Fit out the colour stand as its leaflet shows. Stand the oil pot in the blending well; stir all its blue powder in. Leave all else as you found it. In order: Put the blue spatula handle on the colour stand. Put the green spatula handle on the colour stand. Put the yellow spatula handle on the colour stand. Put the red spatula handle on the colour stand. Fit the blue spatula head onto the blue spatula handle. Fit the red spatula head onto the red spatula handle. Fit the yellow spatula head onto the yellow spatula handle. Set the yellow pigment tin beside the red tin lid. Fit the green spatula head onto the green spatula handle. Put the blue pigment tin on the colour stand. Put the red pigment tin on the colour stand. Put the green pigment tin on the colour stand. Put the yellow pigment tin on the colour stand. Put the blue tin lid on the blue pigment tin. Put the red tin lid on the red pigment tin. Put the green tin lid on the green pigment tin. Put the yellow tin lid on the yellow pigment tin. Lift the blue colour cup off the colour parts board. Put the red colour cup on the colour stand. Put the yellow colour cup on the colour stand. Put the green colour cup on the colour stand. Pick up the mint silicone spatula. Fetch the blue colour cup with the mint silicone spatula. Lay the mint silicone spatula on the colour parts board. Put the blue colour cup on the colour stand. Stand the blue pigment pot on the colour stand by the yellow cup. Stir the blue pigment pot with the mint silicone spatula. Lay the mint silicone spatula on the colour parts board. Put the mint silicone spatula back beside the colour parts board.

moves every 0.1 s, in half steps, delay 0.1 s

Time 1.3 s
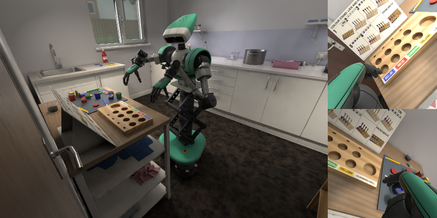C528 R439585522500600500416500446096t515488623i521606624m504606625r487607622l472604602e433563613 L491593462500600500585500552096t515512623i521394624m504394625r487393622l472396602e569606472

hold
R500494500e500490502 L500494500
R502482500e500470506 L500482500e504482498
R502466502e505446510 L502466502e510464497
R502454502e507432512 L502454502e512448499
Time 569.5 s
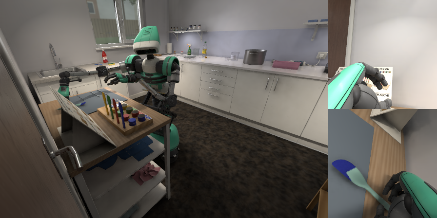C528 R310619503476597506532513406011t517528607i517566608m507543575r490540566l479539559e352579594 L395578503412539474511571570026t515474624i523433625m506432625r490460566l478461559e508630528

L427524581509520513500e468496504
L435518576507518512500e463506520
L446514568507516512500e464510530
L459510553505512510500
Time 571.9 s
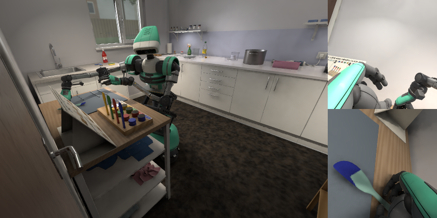C528 R313626501476597506532514406011t517528607i517566608m507543575r490540566l479539559e353582594 L377583524405529492514568572026t515474624i523433625m506432625r490460566l478461559e498631534

R502506500
R500506500
R500506500
R500506500
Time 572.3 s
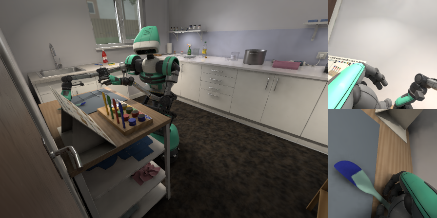C528 R313627501476597506532514406011t517528607i517566608m507543575r490540566l479539559e353582594 L377583524405529492514568572026t515474624i523433625m506432625r490460566l478461559e498631534

R500498500
R500498500
hold
hold
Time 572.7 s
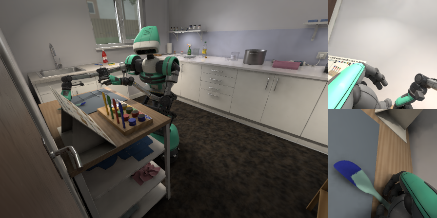C528 R313627501476597506532514406011t517528607i517566608m507543575r490540566l479539559e353582594 L377583524405529492514568572026t515474624i523433625m506432625r490460566l478461559e498631534

hold
hold
R502500500i500499500
R502502500490500497500t500504500i501495500
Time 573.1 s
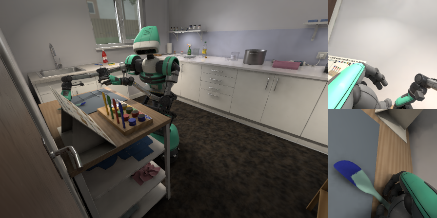C528 R313627501476597506532514406011t517528607i517566608m507543575r490540566l479539559e353582594 L377583524405529492514568572026t515474624i523433625m506432625r490460566l478461559e498631534

R500502502482500493500
R498502504484500495500t500504500i501495500
Ri500495500
R500500500t500502500i500495500
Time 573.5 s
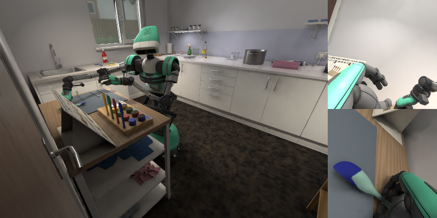C528 R313627501479598497532504405004t517533607i518560608m507543575r490540566l479539559e352584598 L377583525405529492514568572026t515474624i523433625m506432625r490460566l478461559e498631534

Rt500502500i500495500
Rt500499499i500499499
Rt501502498i501497498m500500498r500501499l500500499
Rt501506496i501494496m500500497r500500497l500500497
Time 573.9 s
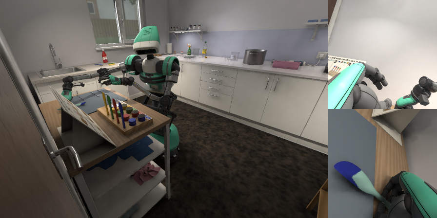C528 R313627501479598497532504405003t518532606i518557608m507543574r490540566l479539559e352584598 L377583524405529492514568572026t515474624i523433625m506432625r490460566l478461559e498631534

Rt501508496i502493496
Rm500500497r500500497
Rt500508497i501492496m500500497r500500497l501501498
Rm500500497l501501498
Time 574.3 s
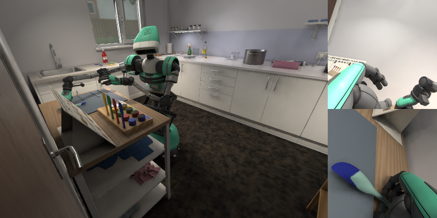C528 R313628501479598497532504405000t518535605i519556607m507543570r490540562l479539556e352584598 L377583524405529492514568572026t515474624i523433625m506432625r490460566l478461559e498631534

Rm500500497r500500497l501501498
Rt501507497m500500497r500500497l500500498
R500494500
R500484500m500500497r499501498l500500498 L500500502496500502500
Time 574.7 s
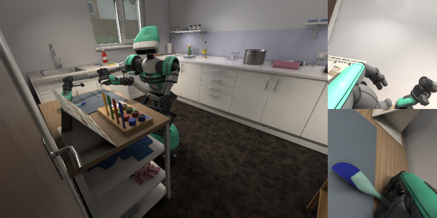C528 R313627501479598497532504405000t517535606i519556607m507543567r491540559l479540554e352584598 L377583524405529492514568572026t515474624i523433625m506432625r490460566l478461559e498631534

R500470502 L500500504494500502500
R502456504502500500500 L500500504492502505500
R509448511508504499500m500501498r500501499l500501499 L500500504490502505500
R517446521516508499500 L500500504490502505500
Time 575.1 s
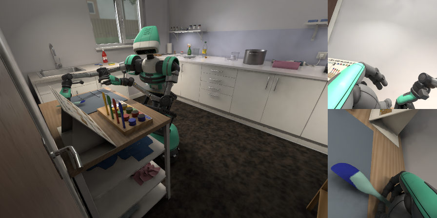C528 R314620502479598499532506405000t517535606i519556607m507544564r490541558l479541552e351582598 L377583525404526491513572568026t515474624i523433625m506432625r490460566l478461559e499632535

R524452530522510499500 L500500504490500505500
R528460534524510498500m500501499r500501499l500501499 L500500504490500505500
R532468536526510498500 L500502504488502507500
R536470536526510498500 L500502504488502507500
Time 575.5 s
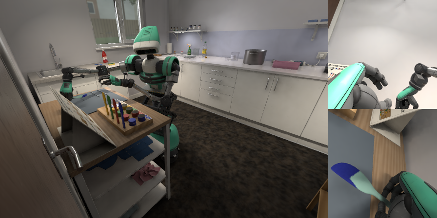C528 R319611509480597516525521405001t517535606i519556607m507545563r490542556l478542551e350577599 L377583526403522490511577563026t515474624i523433625m506432625r490460566l478461559e500633536

R542466535526512496500 L502500504490502505500
R547460537524510496500 L502498504494500502500
R553456537522510499500e496476504 L500498502496500502500
R554452533520508499500 L500500502
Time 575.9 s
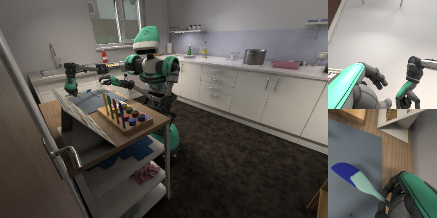C528 R328604517482593532519535408001t518535606i519556607m507545563r490542556l478542551e349574601 L377583526402519489510580559026t515474624i523433625m506432625r490460566l478461559e500634537

R552454529518508499500
R545460521516506497500
R535468516514504497500
R527476510510504497500
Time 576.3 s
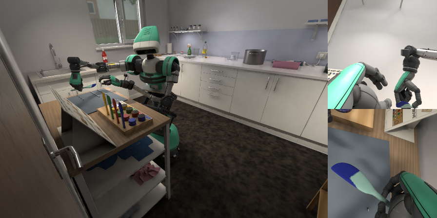C528 R337596523485589543515545412001t518535606i519556607m507545563r490542556l478542551e350570600 L377583527402519489509580559026t515474624i523433625m506432625r490460566l478461559e501634537

R516484507
R508492503
R502498502502500500500
hold
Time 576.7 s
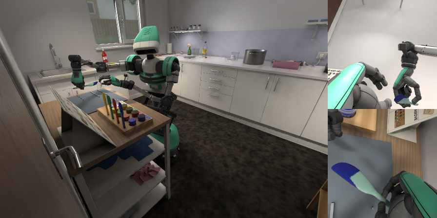C528 R339594524485588545514547413001t518535606i519556607m507545563r490542556l478542551e350570600 L377583527402519489509580559026t515474624i523433625m506432625r490460566l478461559e501634537

hold
Le501496490
Le504482464
L500498500e506466437
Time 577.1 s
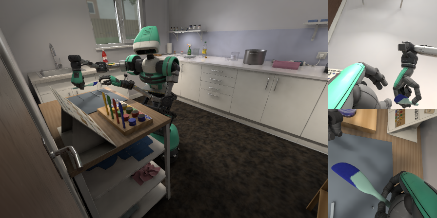C528 R339594524485588546514548413001t518535606i519556607m507545563r490542556l478542551e350570599 L377583527402519489509580559026t515474624i523433625m506432625r490460566l478461559e501633534

L500496500e505452426
Le503446426
L500498502e501440430
L500498502e500436434
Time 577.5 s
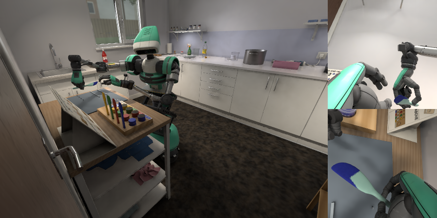C528 R339594524485588546514548413001t518535606i519556607m507545563r490542556l478542551e350570599 L377583527402519489509580559026t515474624i523433625m506432625r490460566l478461559e502622520

L500496502498500500500e496430438
Le494428442
Le493432452
L500498500
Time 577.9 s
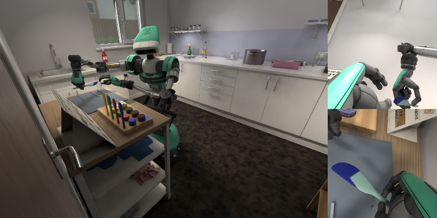C528 R339594524485588546514548413001t518535606i519556607m507545563r490542556l478542551e350570599 L377583527402519489509581558026t515474624i523433625m506432625r490460566l478461559e501609509

Le497480488
hold
hold
hold
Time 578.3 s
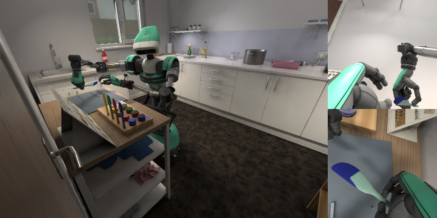C528 R339594524485588546514548413001t518535606i519556607m507545563r490542556l478542551e350570599 L377583526402519489509581559026t515474624i523433625m506432625r490460566l478461559e501606507

L496504506502502502500
L491508511504504502500
L483510511504504502500
L476510506
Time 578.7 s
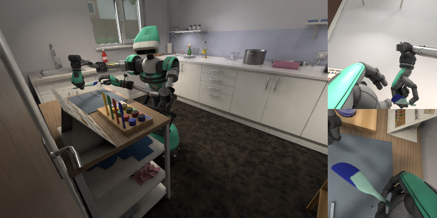C528 R339594524485588546514548413001t518535606i519556607m507545563r490542556l478542551e350570599 L375585528402519491510579560026t515474624i523433625m506432625r490460566l478461559e499607508

L468510502502502500500
L460510499
L454508497e463494512
L454508497e461492513
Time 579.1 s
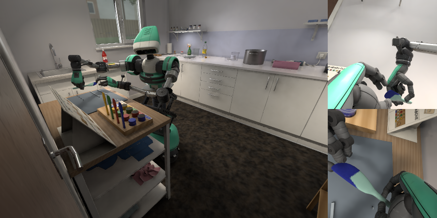C528 R339594524485588546514548413001t518535606i519556607m507545563r490542556l478542551e350570599 L367587528402519492510579561026t515474624i523433625m506432625r490460566l478461559e493608511

L458506497
L464506498
L472504498
L482502499
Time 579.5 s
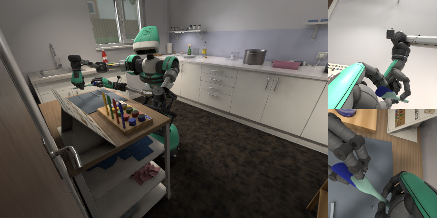C528 R339594524485588546514548413001t518535606i519556607m507545563r490542556l478542551e350570599 L360588527402519493510579560026t515474624i523433625m506432625r490460566l478461559e487607513

hold
hold
L500500500
hold
